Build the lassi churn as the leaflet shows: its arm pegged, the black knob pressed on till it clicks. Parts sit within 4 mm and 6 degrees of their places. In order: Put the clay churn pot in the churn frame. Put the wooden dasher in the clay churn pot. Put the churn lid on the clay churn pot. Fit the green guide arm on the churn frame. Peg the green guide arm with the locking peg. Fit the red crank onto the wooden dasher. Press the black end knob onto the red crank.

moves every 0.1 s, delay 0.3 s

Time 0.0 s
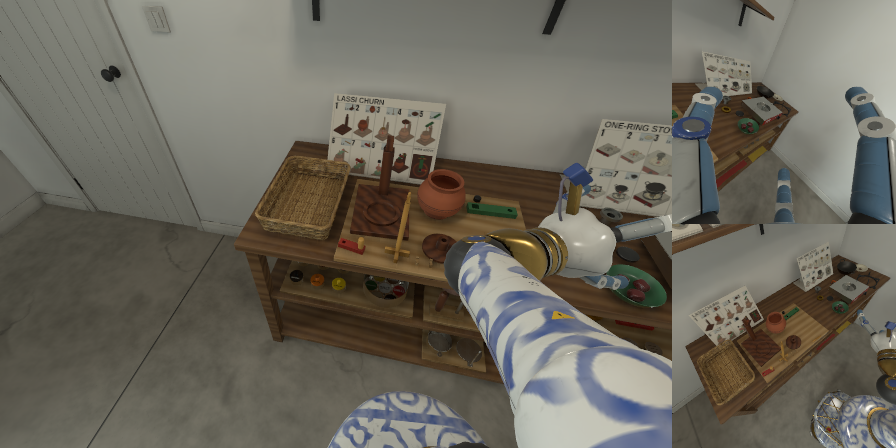C546 R599580320595507531531505405142t500418647i571541647m429541647e526538228

hold
R500497500
R500490500e500491499
R500482500e500482500
R500477500e500477500
R500477500e500478500
R500481500e501478502
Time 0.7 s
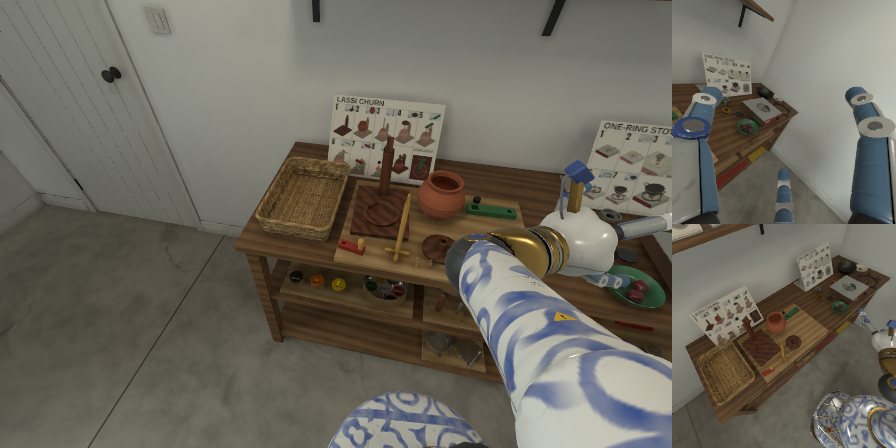C546 R599579320595507531531505405142t500418647i571541647m429541647e526540228

R500490500e501485502
hold
hold
hold
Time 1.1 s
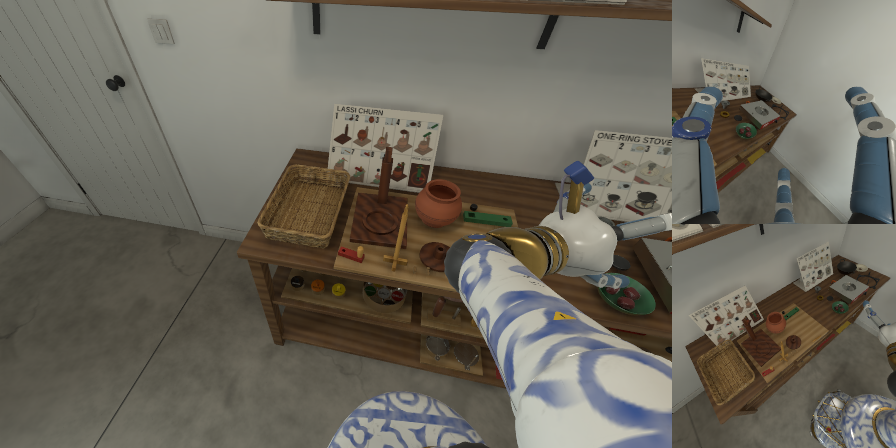C546 R599580320595507531531505405142t500418647i571541647m429541647e526539228

R501499500
hold
R500500500
R500502501502500502500
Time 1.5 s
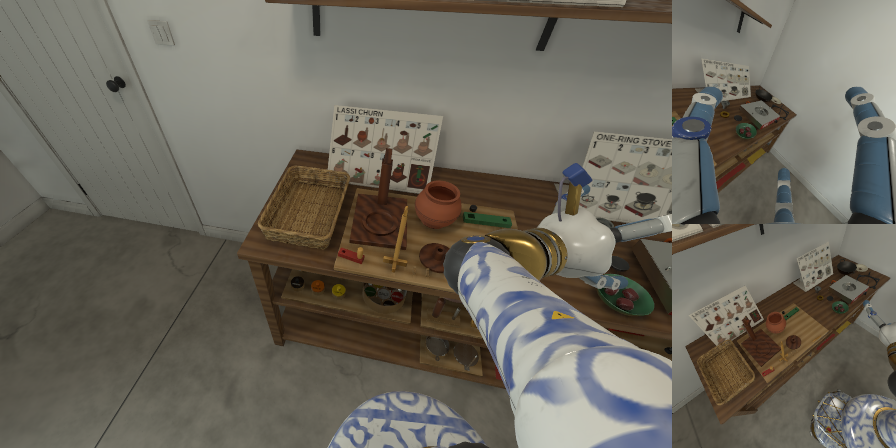C546 R599580320595507531531505405142t500418647i571541647m429541647e526538228

R500505502506500505500
R500508504509501508500
R499511505512501511500
R499515507516502513500
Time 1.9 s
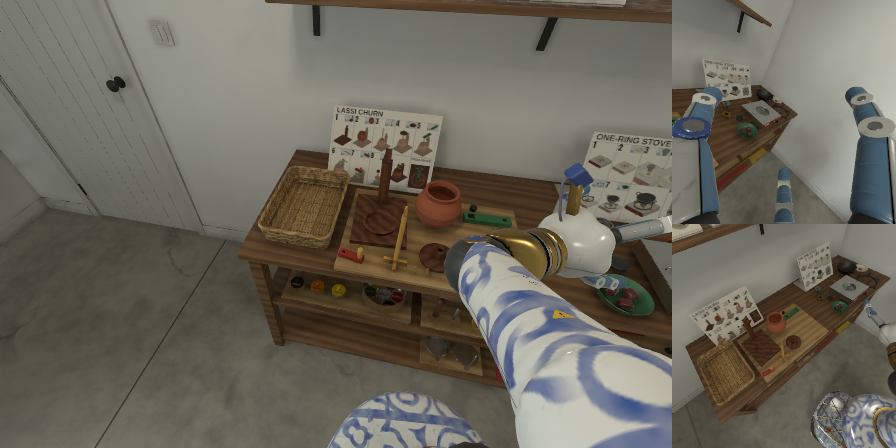C546 R599581320595508531531508405142t500418647i571541647m429541647e526538228

R498518508519503516500
R497521510522504520500
R496523511525506523500
R494525512528508525500
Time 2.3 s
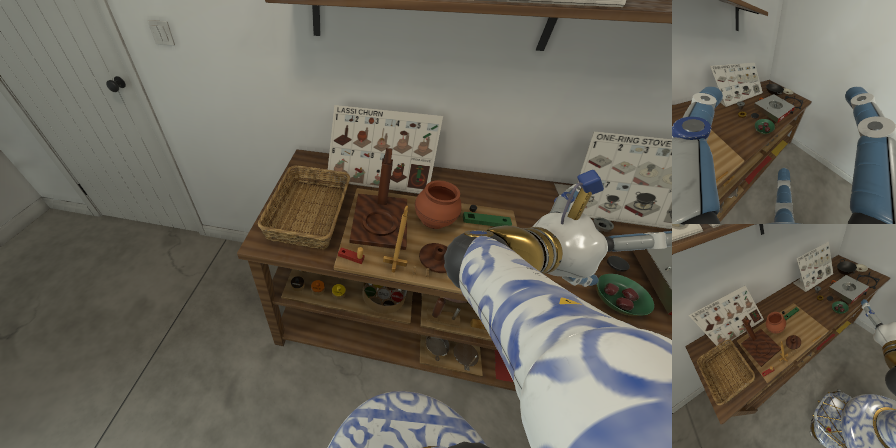C546 R599585322593516532527527408142t500418647i571541647m429541647e528538230

R491527514531511527500
R488528515533513529500
R486528517534516531500
R484528519535520534500
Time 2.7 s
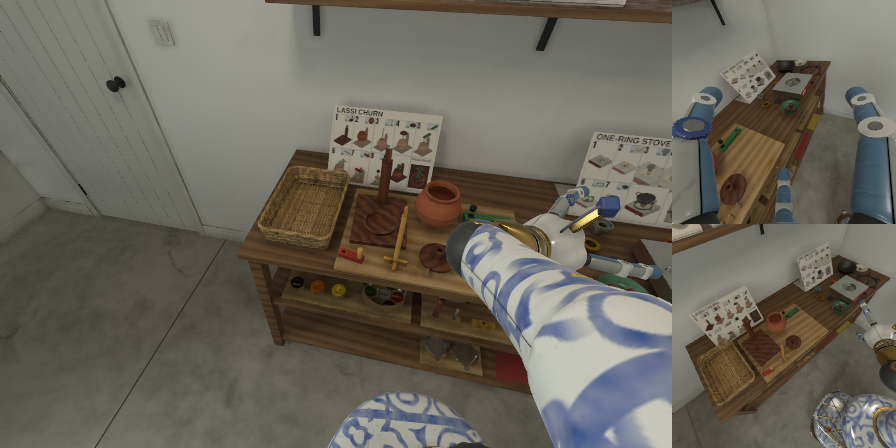C546 R596597327588535533500568427142t500418647i571541647m429541647e530536234

R482528520536523536500
R479527522537526537500
R477525523536529538500
R475524525535533540500
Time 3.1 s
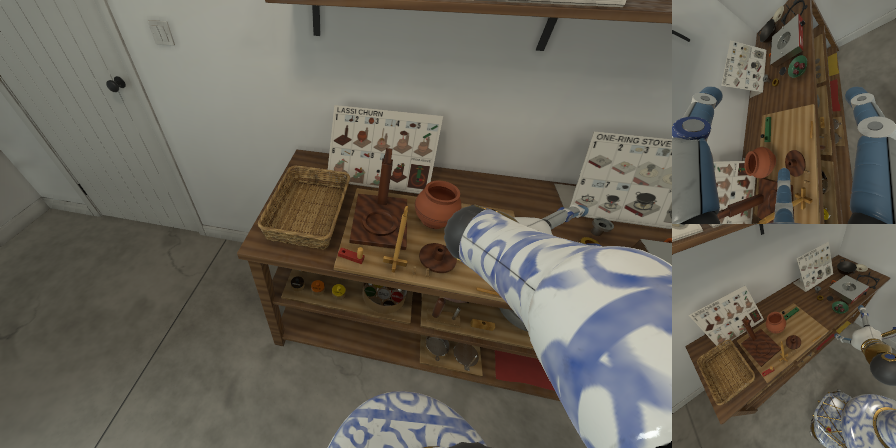C546 R590610335575556535450583475142t500418647i571541647m429541647e533535241

R474521527535536541500
R474518528533538541500
R474516529531540542500
R474513531529542543500
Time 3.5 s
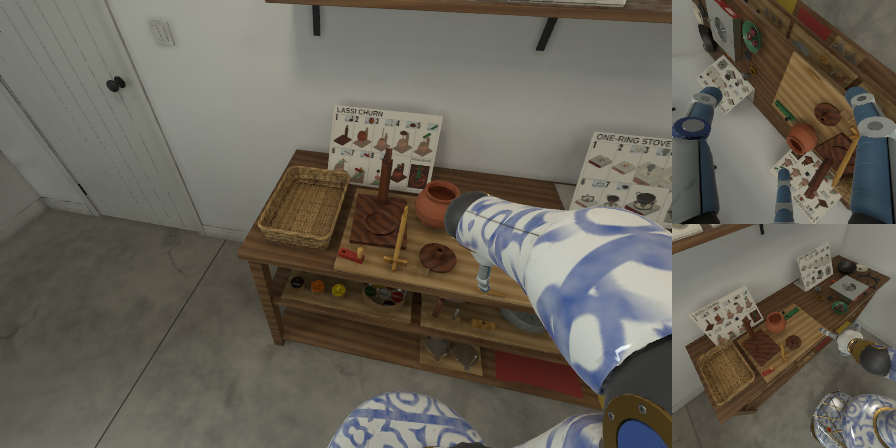C546 R579621345556573540418540542142t500418647i571541647m429541647e535534248

R475510531527543543500
R476507531525543542500
R478504532523542542500
R481502532521542542500
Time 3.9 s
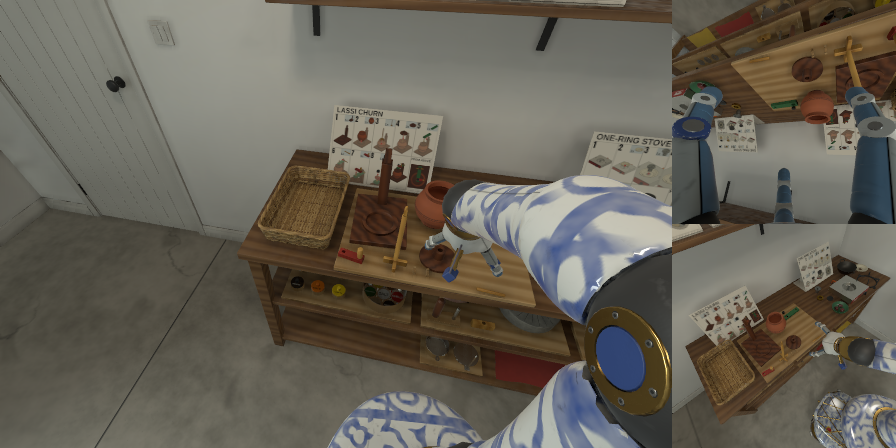C546 R568627358535581547457469585142t500418647i571541647m429541647e538534257

R484501531519541541500
R487500530518540540500e500503517
R488498529516538539500
R491497527514535537500
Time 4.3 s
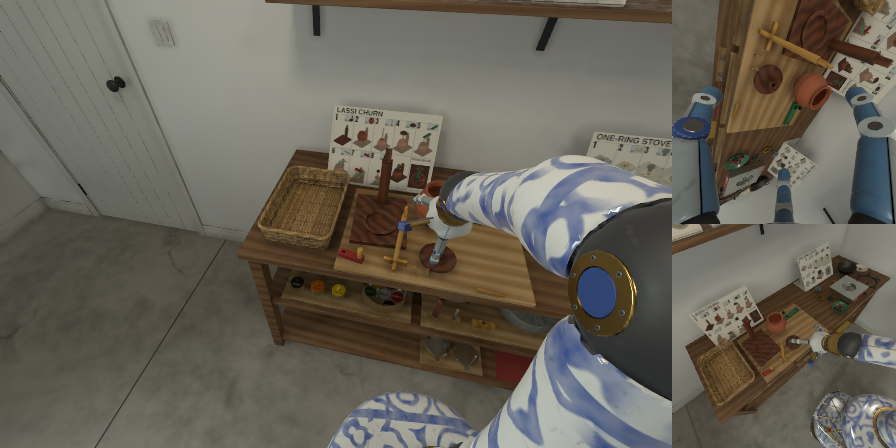C546 R559629371519580557540441570142t500418647i571541647m429541647e541535265

R494496525513533535500
R496497523512531532500
R497496521511528530500
R498497518510524527500
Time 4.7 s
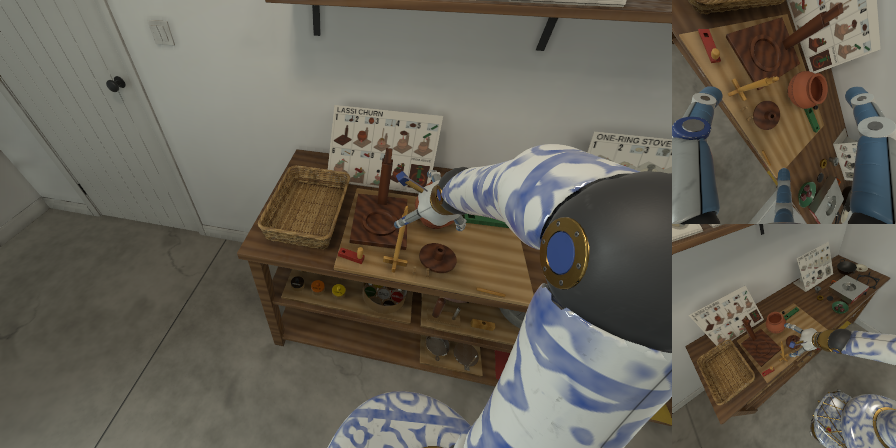C546 R555628384510574567593469521142t500418647i571541647m429541647e542537272

R500496516508521524500
R500497514507518521500
R500497511506515518500
R501498508505512514500
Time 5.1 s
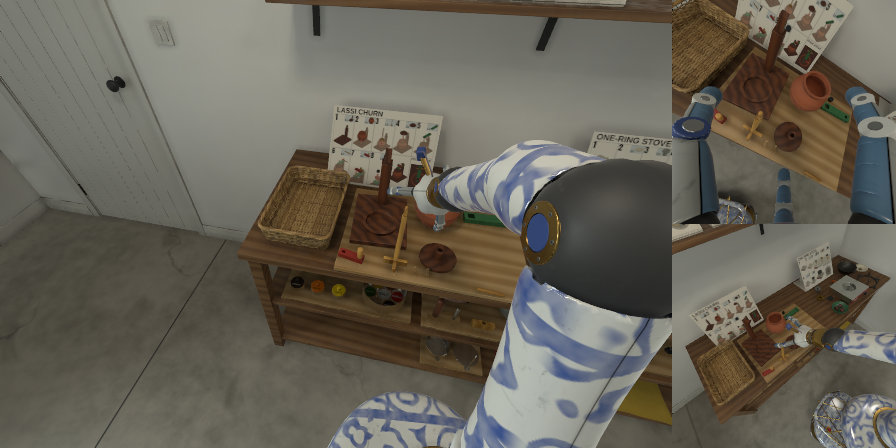C546 R554627392508567574598510481142t500418647i571541647m429541647e541539278

R500498506504509510500
R500499505502506506500
R500499502501503503500
hold
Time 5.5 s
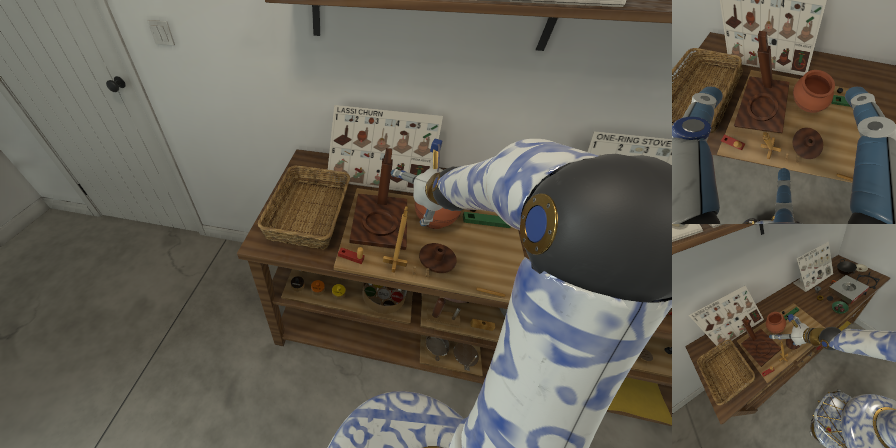C546 R554625397508563578586535463142t500418647i571541647m429541647e543540281

hold
R500500500
hold
B503500497
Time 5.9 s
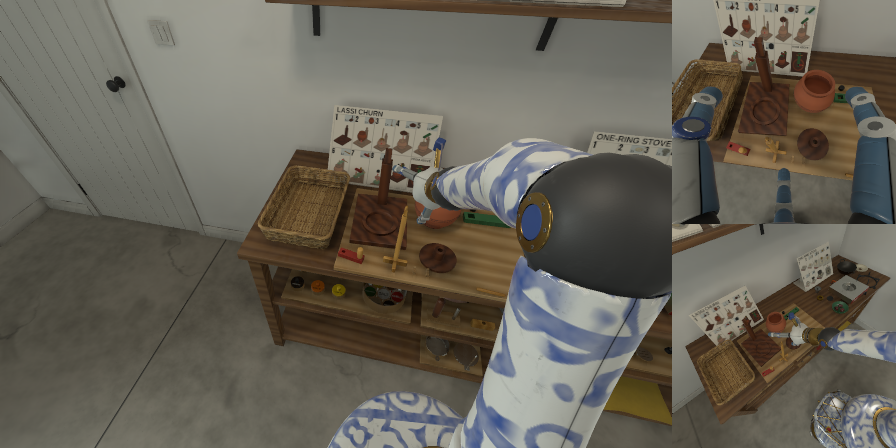C546 R554625398508562578583539460142t500418647i571541647m429541647e543540281

B511499488
B521497477
B529496469
B531496467
B528497470
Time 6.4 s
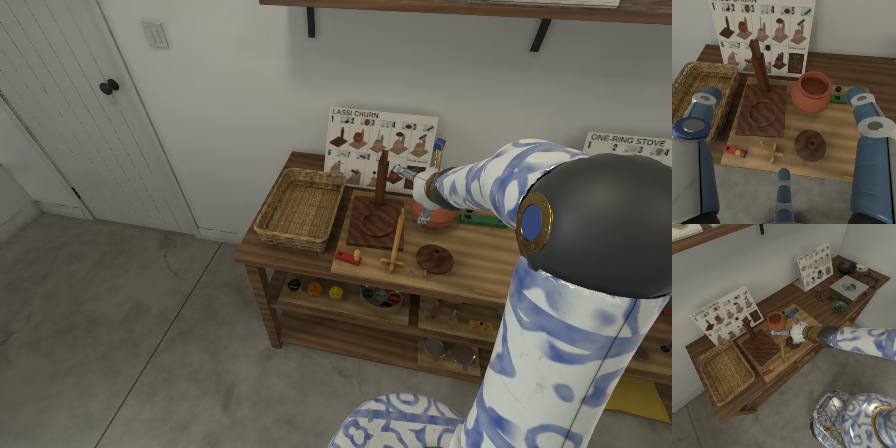C546 R554625398508562578583539460142t500418647i571541647m429541647e542540281

B519498479
hold
hold
hold
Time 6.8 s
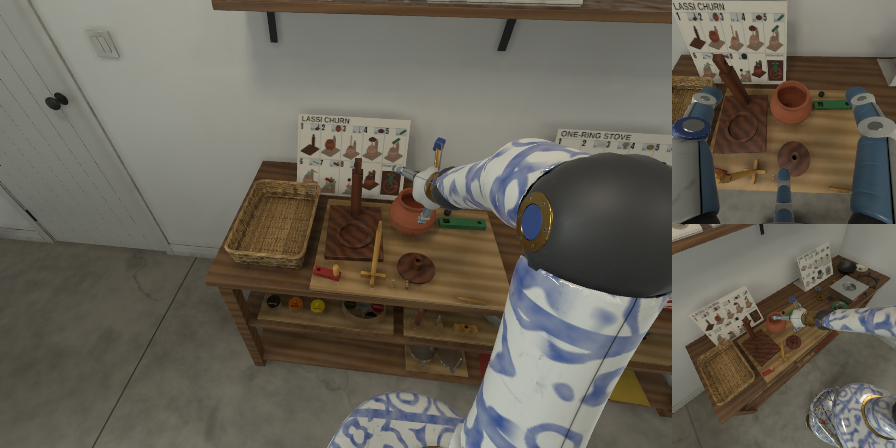C546 R554625398508562578583539460142t500418647i571541647m429541647e542540280

hold
hold
hold
hold
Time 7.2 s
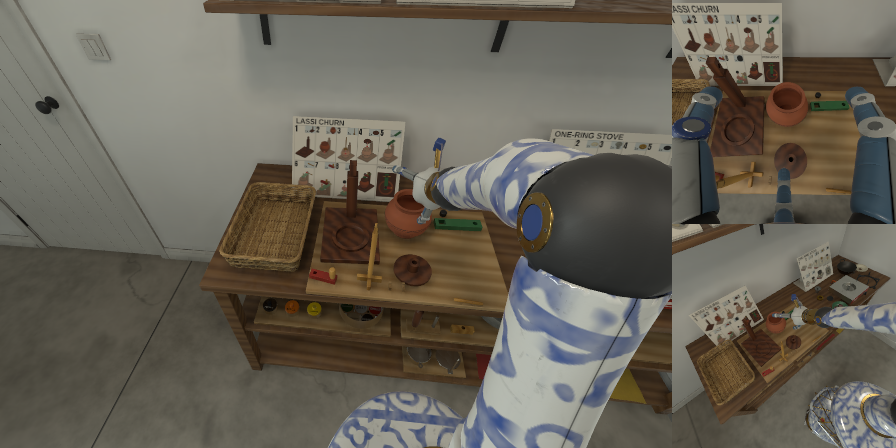C546 R554625398508562578583539460142t500418647i571541647m429541647e543540281

hold
R501505507500498498500
R503510515500495494500
R505517525499491488500
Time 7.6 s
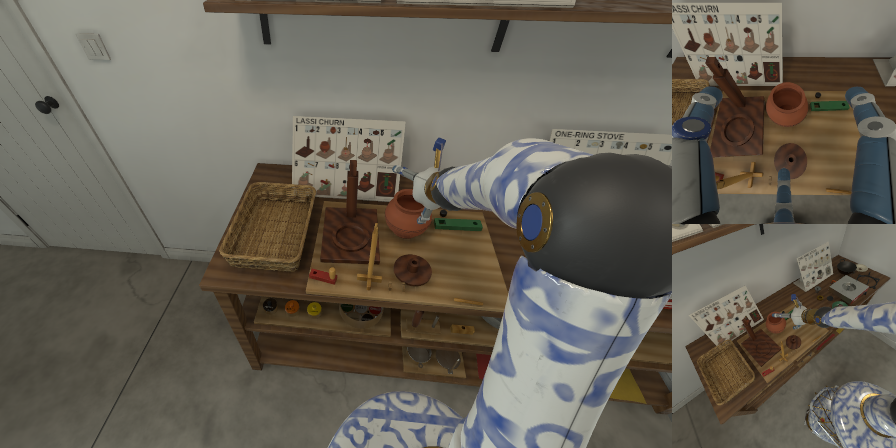C546 R554625398508562578583539460142t500418647i571541647m429541647e543540281

R505521532499487482500
R505524536499483477500
R506525538499480474500
R507525540498478472500
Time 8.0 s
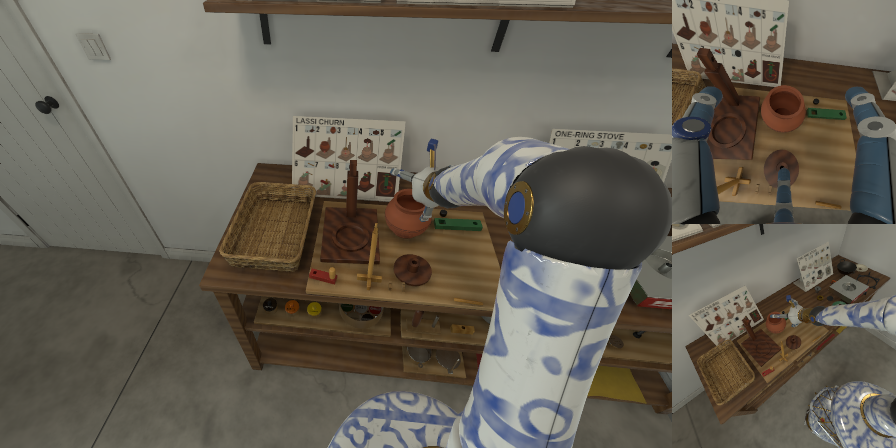C546 R555630405508562578590528468142t500418647i571541647m429541647e544543288

R507525540496477471500
R506524539496479474500
R506523537496482478500
R505519531497487484500
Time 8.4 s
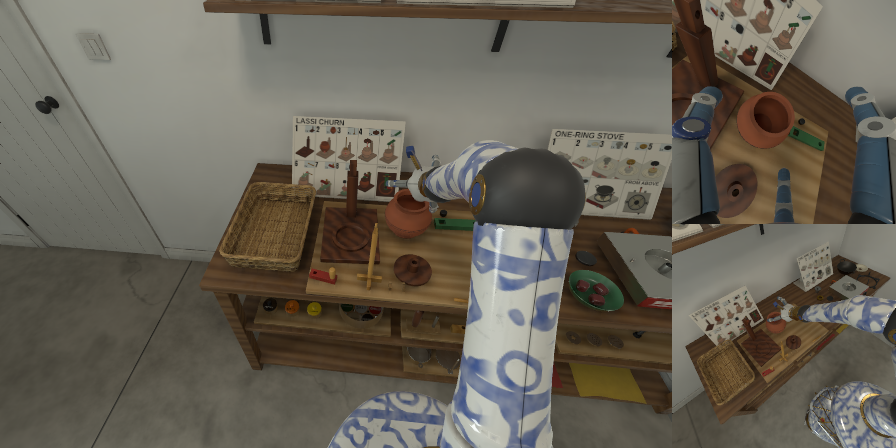C546 R558641422509561578600491496142t500418647i571541647m429541647e545553304

R504514522498491490500
R502507511500496495500
hold
hold
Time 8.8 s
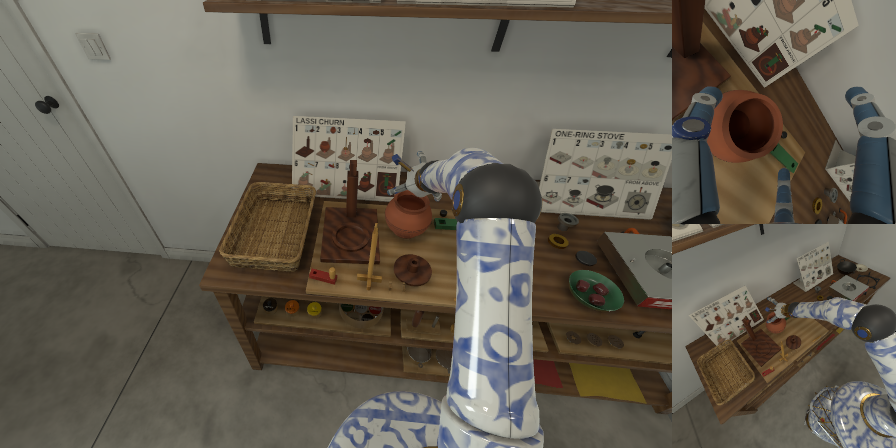C546 R560650435509564576591464520142t500418647i571541647m429541647e547566317

R500499500500500500500
hold
hold
R501505508
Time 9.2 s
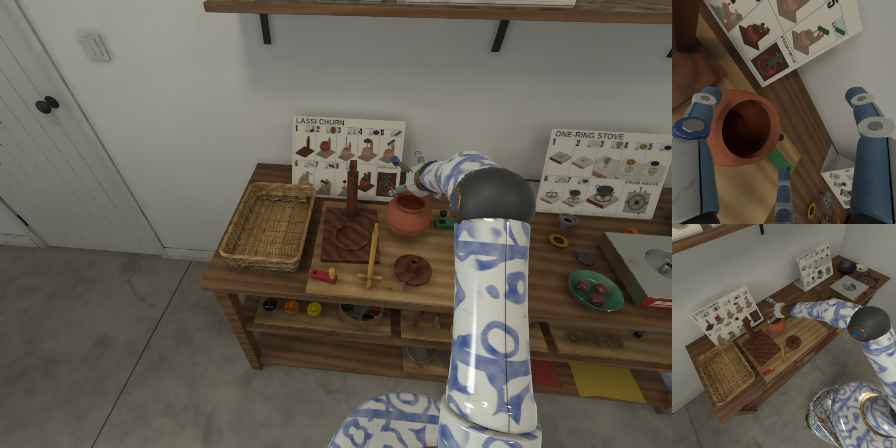C546 R561651437509564577590462522142t500418647i571541647m429541647e548569319

R502512516
R502519517
R501521514500499500500
R501521508
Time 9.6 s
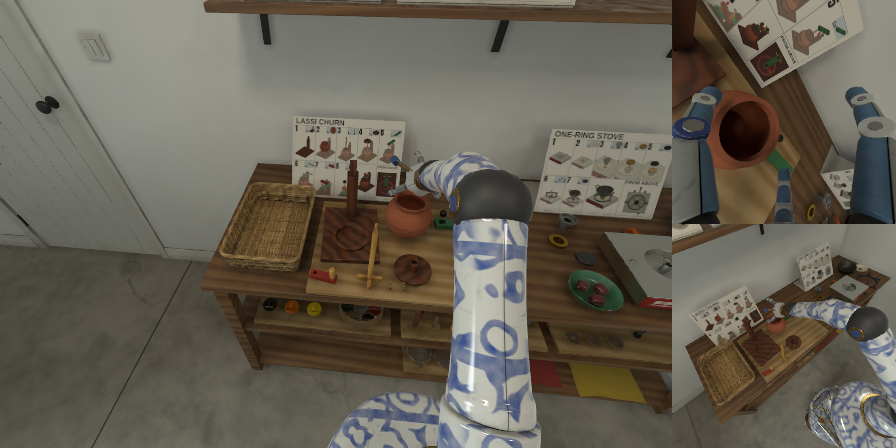C546 R561653440509564576590462522142t500418647i571541647m429541647e548571320

R501519504
R501514501
R500510500
hold
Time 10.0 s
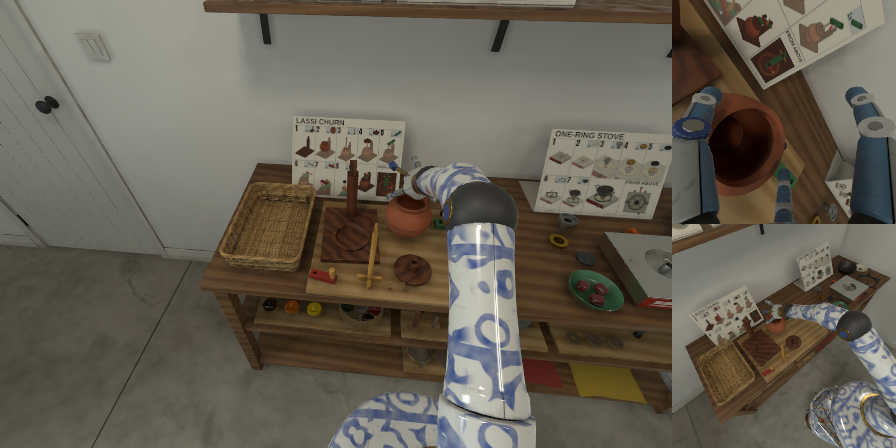C546 R562662444508564576590462523142t500418647i571541647m429541647e549580325

R500502499
hold
R500500500
Rt500502499m501499499
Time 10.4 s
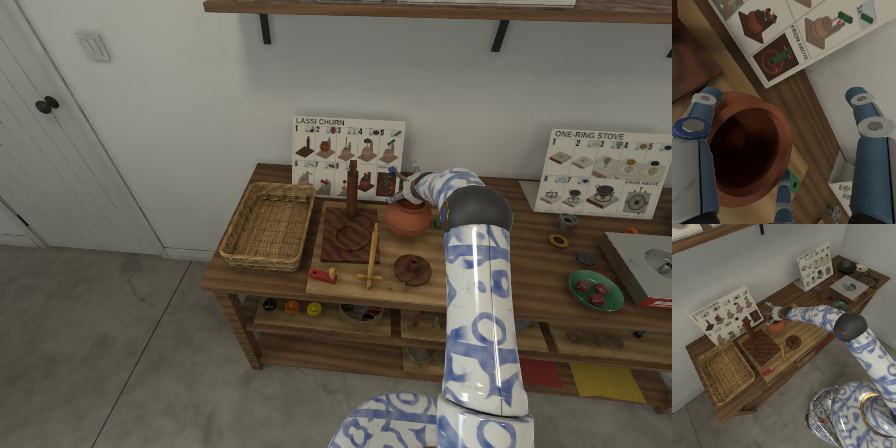C546 R562665445508564576590462523142t500418647i571541647m429541647e549583327

Rt500500499m505497501
Rt500501499m506497501
Rt500504501m508496502
Rt500505501m507496501
Rt500505501m507496501
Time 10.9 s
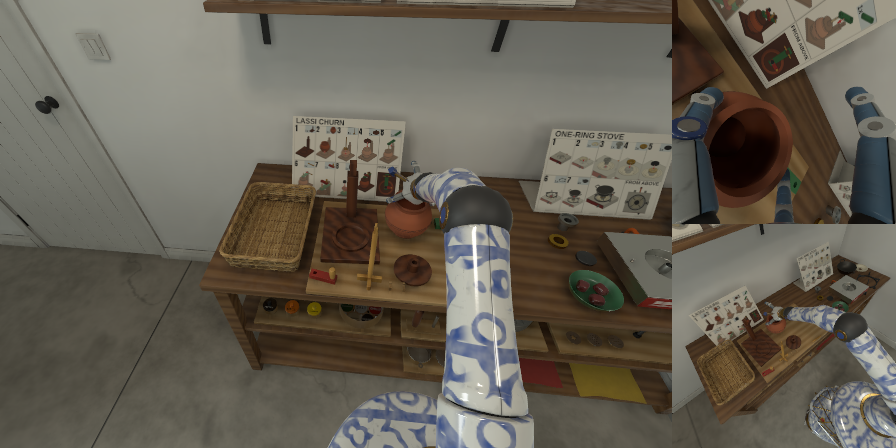C546 R562665445508564576590462523142t500419646i571541647m432539647e549583327

Rt500504500m506496500
Rt500504500m506496500
Rt500505500m507495500
Rt500506500m508494500
